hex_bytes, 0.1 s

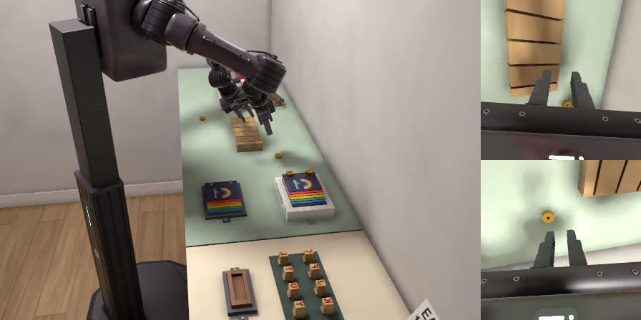R 92 793 1560, 27 94 20, -18 -15 97, 17. L 15 788 1667, 47 85 24, 86 -50 10, 28. Base. Camera 913, -1 51 86, 100 2 0

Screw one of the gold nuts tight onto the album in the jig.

800800800800800800D91800800800800800800BF881C80881A
